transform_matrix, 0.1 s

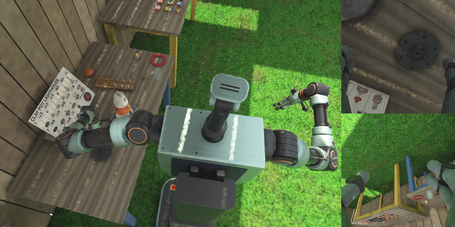R 514 -421 353, 28 28 -92, -70 71 1, 84, tips 0 -51 145, 12 50 147, -12 49 146. L 272 590 152, 1 -1 -100, -93 -37 0, 126, tips 0 75 145, 12 -74 146, -12 -74 146. Base. Camera -274 84 1444, 49 7 -87, 15 -99 0
right matrix: -0.655 -0.704 0.275 0.514 -0.645 0.710 0.282 -0.421 -0.394 0.007 -0.919 0.353; gripper: 0.084; thumb: 0.000 -0.051 0.145; index: 0.012 0.050 0.147; middle: -0.012 0.049 0.146
left matrix: 0.368 -0.930 0.008 0.272 -0.930 -0.368 -0.013 0.590 0.015 -0.002 -1.000 0.152; gripper: 0.126; thumb: 0.000 0.075 0.145; index: 0.012 -0.074 0.146; middle: -0.012 -0.074 0.146
base: 0.000 0.000 0.000

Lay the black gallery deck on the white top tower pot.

right matrix: -0.655 -0.704 0.275 0.514 -0.645 0.710 0.283 -0.422 -0.394 0.008 -0.919 0.353; thumb: 0.000 -0.052 0.145; index: 0.012 0.050 0.146; middle: -0.012 0.050 0.146
left matrix: 0.351 -0.936 -0.001 0.230 -0.936 -0.351 -0.004 0.597 0.003 0.002 -1.000 0.123; thumb: 0.000 0.075 0.146
